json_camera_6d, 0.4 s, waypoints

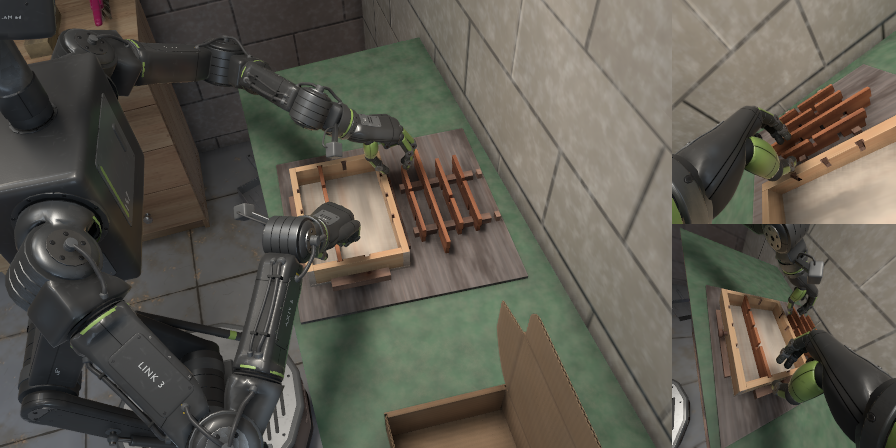R -12 37 1115, 8 52 85, 50 -76 41, 27, tips 15 26 124, 24 68 126, 6 68 126, -10 41 65, -21 40 59. L 118 -119 1263, 33 60 73, -93 34 15, 26, tips 15 -26 124, 23 -67 125, 6 -67 125, -10 -41 65, -21 -39 59. Base. Camera 1021, -10 -62 -78
{"right": {"position": [-0.012, 0.037, 1.115], "rotation": [-0.862, -0.394, 0.320, 0.501, -0.761, 0.412], "gripper": 0.027, "thumb": [0.015, 0.026, 0.124], "index": [0.024, 0.068, 0.126], "middle": [0.006, 0.068, 0.126], "ring": [-0.010, 0.041, 0.065], "little": [-0.021, 0.040, 0.059]}, "left": {"position": [0.118, -0.119, 1.263], "rotation": [0.160, 0.726, -0.669, -0.929, 0.339, 0.145], "gripper": 0.026, "thumb": [0.015, -0.026, 0.124], "index": [0.023, -0.067, 0.125], "middle": [0.006, -0.067, 0.125], "ring": [-0.010, -0.041, 0.065], "little": [-0.021, -0.039, 0.059]}, "base": [0.000, 0.000, 0.000]}

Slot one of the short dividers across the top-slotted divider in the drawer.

{"right": {"position": [-0.019, 0.043, 1.088], "rotation": [-0.999, -0.013, 0.047, 0.035, -0.863, 0.504], "gripper": 0.026, "thumb": [0.015, 0.025, 0.124], "index": [0.024, 0.068, 0.126], "middle": [0.006, 0.068, 0.126], "ring": [-0.010, 0.041, 0.064], "little": [-0.021, 0.039, 0.060]}, "left": {"position": [0.145, -0.104, 1.276], "rotation": [0.158, 0.732, -0.662, -0.919, 0.354, 0.173], "gripper": 0.026, "thumb": [0.015, -0.026, 0.124], "index": [0.022, -0.067, 0.125], "middle": [0.006, -0.067, 0.125], "ring": [-0.010, -0.040, 0.066], "little": [-0.021, -0.039, 0.060]}, "base": [0.000, 0.000, 0.000]}
